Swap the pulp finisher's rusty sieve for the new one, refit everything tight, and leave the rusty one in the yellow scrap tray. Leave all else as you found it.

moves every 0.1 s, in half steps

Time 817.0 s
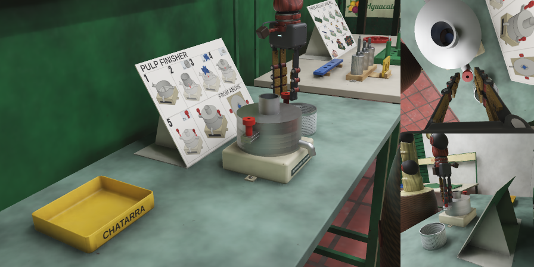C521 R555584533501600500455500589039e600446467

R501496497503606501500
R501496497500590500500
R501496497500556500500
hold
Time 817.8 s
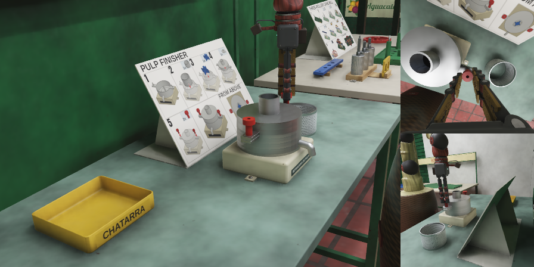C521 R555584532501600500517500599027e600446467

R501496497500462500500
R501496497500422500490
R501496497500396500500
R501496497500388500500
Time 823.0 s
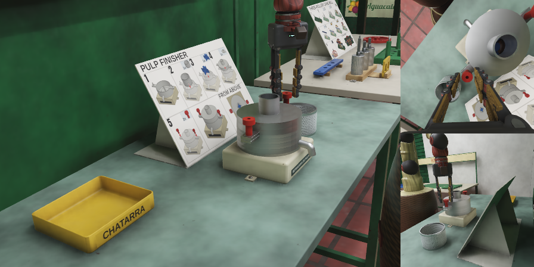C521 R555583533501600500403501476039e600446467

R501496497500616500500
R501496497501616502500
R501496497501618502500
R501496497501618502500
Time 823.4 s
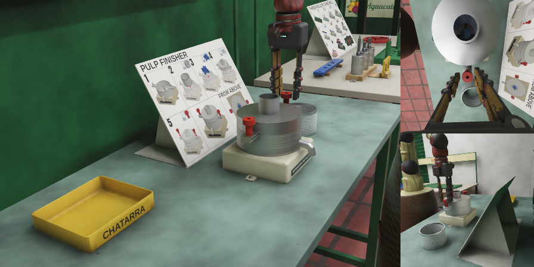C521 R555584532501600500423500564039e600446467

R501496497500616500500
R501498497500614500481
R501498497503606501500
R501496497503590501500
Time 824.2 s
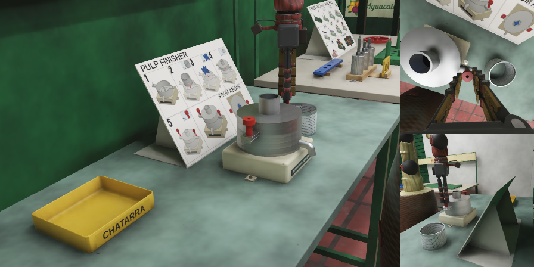C521 R555583533501600500518500598027e600446467

hold
hold
R501498497500460500500
R501498497500420500500
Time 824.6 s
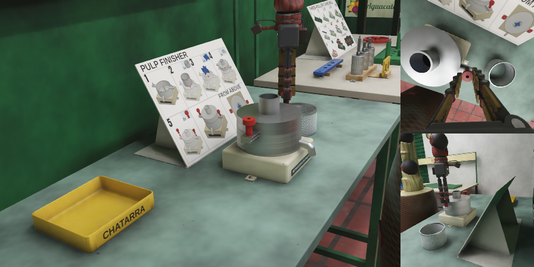C521 R555583533501600500509500600027e600446467

R501498496500394500500
R501498496499386498500
R501498496499382498500
R501498496499382498500
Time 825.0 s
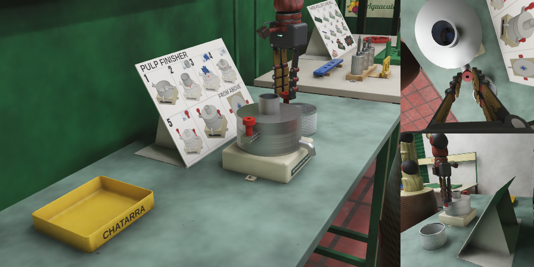C521 R555583533501600501436500577027e600446467

R501498496497382499500
R501498496497382499500
R500498494497384499500
R502498493497384499500
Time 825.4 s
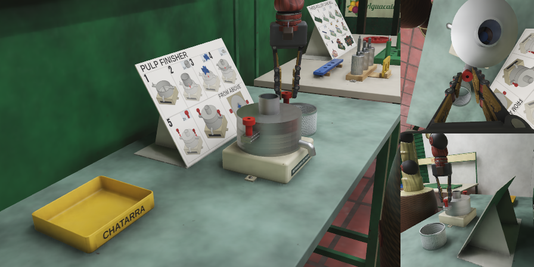C521 R555583533500600501400500505027e600446467

R502498493499382498500
R502498493499382496500
R502498493499382496500
R502498493499382496500
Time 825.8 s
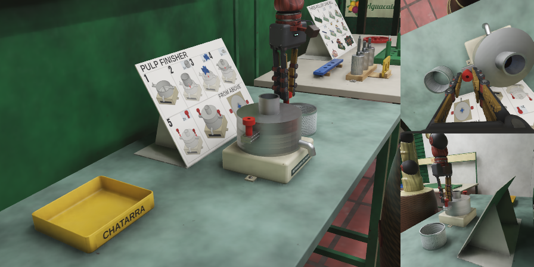C521 R554583533500600501429500430027e600445467

R503498495499382496500
R505498494499382496500
R505498494499382498500
R505498494499382498500
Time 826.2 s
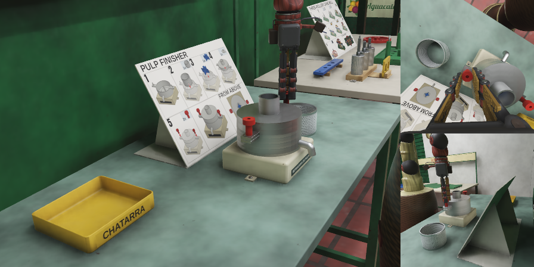C521 R554583533500600500504500400027e600445467

R505498494499382498500
R505498494499382498500
R505498494499384498500
R503500497499384498500
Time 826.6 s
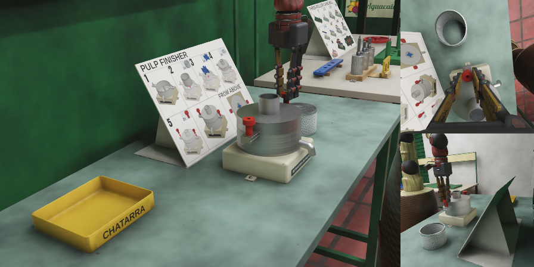C521 R554583533500600500576500435027e600445467

R503500497499382498500
R503500497499384498500
R503500497501392497500
R503500497501408497512
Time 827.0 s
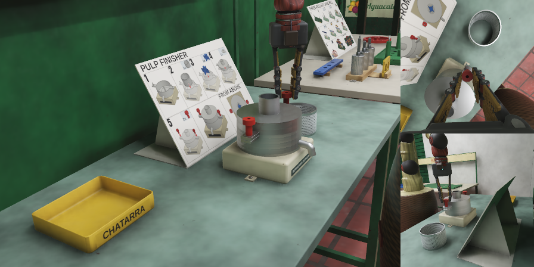C521 R554583532500600500599500510027e600446467

R503500497499444498500
R503498497499478498500
hold
hold
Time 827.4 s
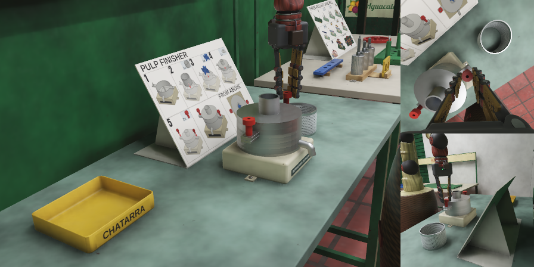C521 R555583532500600500594500535030e600446467

R501498497
hold
hold
R501496497500506500500
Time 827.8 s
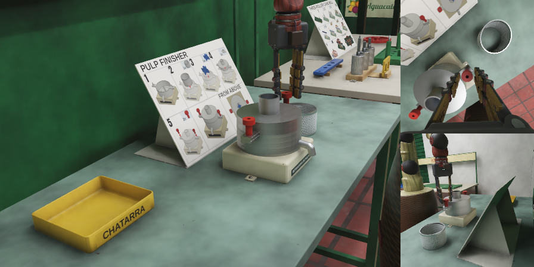C521 R555584532501600500594499535039e600446467

R501496497500538500500
R501496497501576502500
R501496497503602501500
R501496497502612499500
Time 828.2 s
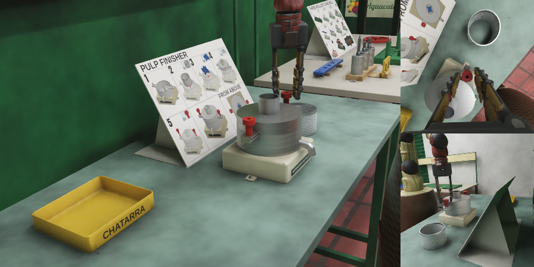C521 R555583532500600500600500500039e600446467

R501496497500616500500
R501498497501618502500
R502498499501616502500
R503496497500616500500
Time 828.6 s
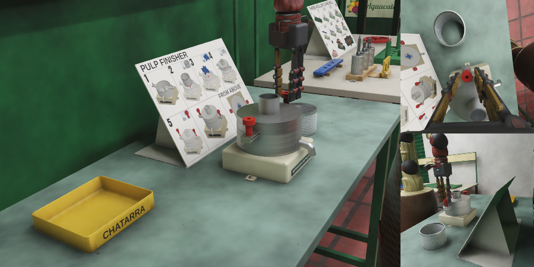C521 R555584532500600500560500420039e600446467

R501496497500616500500
R501496497502616499500
R501496497502616499500
R501496497503618501500
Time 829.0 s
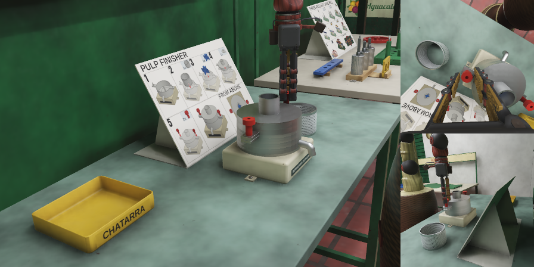C521 R555583532501600500482500402039e600446467

R501496497501618502500
R501498497501616502500
R501498497500616500500
R501498497500616500500
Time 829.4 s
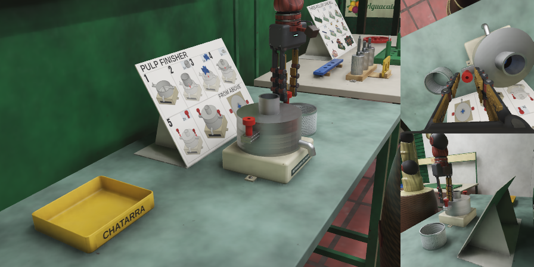C521 R555584532501600500415501448039e600446467

R501496497501616502500
R503496497503616501500
R503496497503616501500
R501496496500616500500
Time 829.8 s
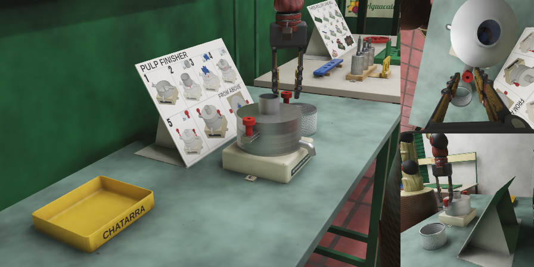C521 R555583532501600501404500527039e600446467

R501496497501616502500
R501496497501616502500
R501496497501618502500
R501496497500616500481
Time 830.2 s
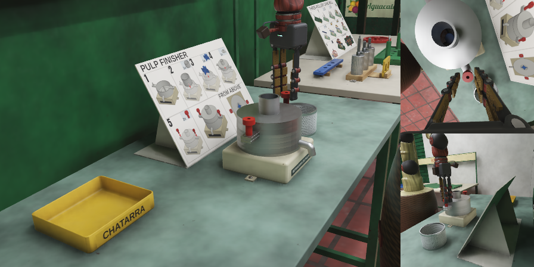C521 R555583532500600500455500589039e600446467

R501498497500606500500
R501498497502590499500
R501496497503554501500
R501496497501522502500
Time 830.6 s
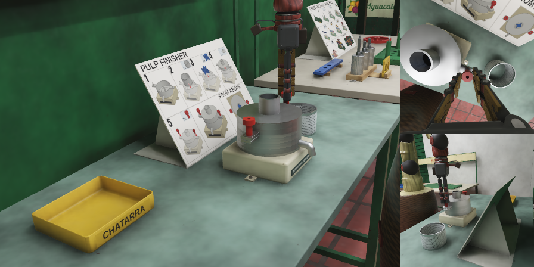C521 R555584533501600500516499599029e600446467

R503496495500504500500
hold
hold
R501496496500498500490
hold
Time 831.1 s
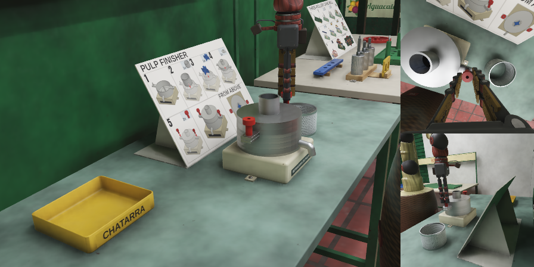C521 R555584533501600500517499598027e600446467

hold
R501496496500460500500
R501496496500420500500
R501496496500394500500
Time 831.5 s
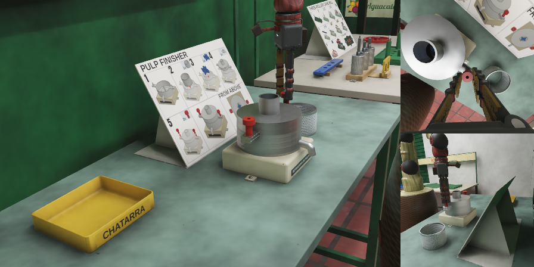C521 R555584533501600501482499598027e600446467

R501496496498386501500
R501496496497382499500
R501496496499382498500
R503496495499382498500
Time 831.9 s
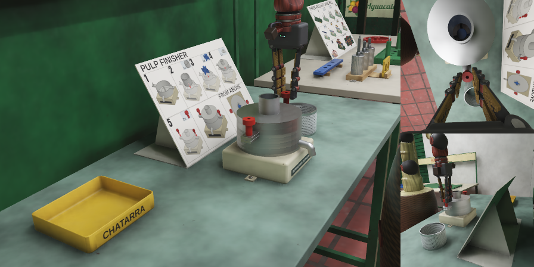C521 R555584533500600501422500563027e600446467

R503496495497380499500
R503496495497380499500
R503496495497382499500
R503496495499382498500
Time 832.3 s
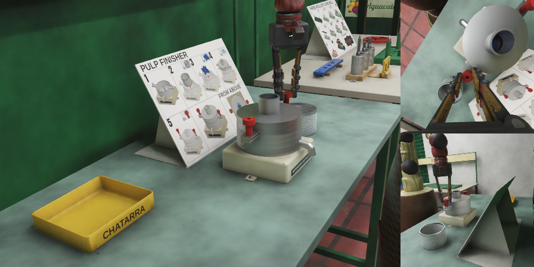C521 R555584533500600501401500485027e601446467

R503496495499382496500
R503496495499382496500
R503496495499380498500
R503496495499380498500
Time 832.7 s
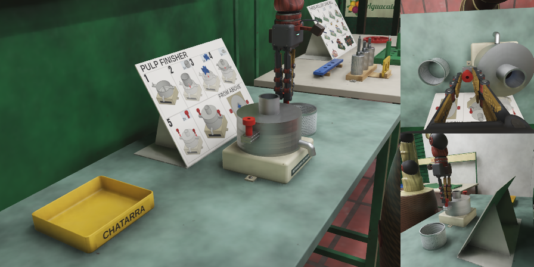C521 R555583533500600500454500411027e601446467

R503496495499382498500
R503496495499382498500
R503496495499382498500
R503496495499380498500
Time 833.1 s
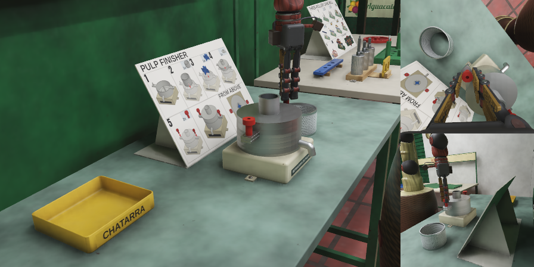C521 R554583533500600500534500406027e600446467

R503496495499380498500
R503496495499382498500
R503496495499382498500
R503498495499382498500
